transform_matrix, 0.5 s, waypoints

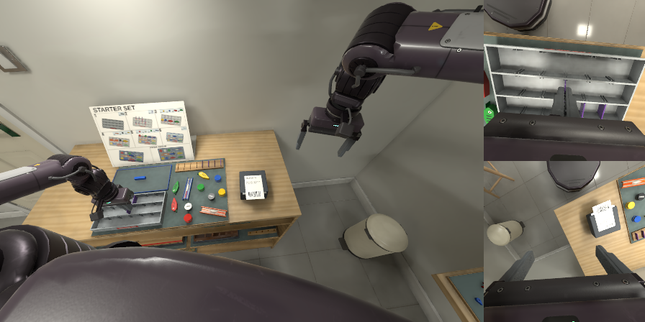R 496 -127 1187, 0 0 -100, 0 100 0, 110. L 269 531 899, 0 0 -100, -34 94 0, 1. Base. Camera 127 20 1554, 59 14 -80, 23 -97 0
right matrix: -1.000 0.000 -0.002 0.496 0.000 1.000 -0.001 -0.127 0.002 -0.001 -1.000 1.187; gripper: 0.110
left matrix: -0.941 -0.338 -0.002 0.269 -0.338 0.941 -0.004 0.531 0.003 -0.003 -1.000 0.899; gripper: 0.001
base: 0.000 0.000 0.000

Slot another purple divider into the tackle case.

left matrix: -0.941 -0.338 -0.001 0.268 -0.338 0.941 -0.004 0.531 0.002 -0.003 -1.000 0.888; gripper: 0.000
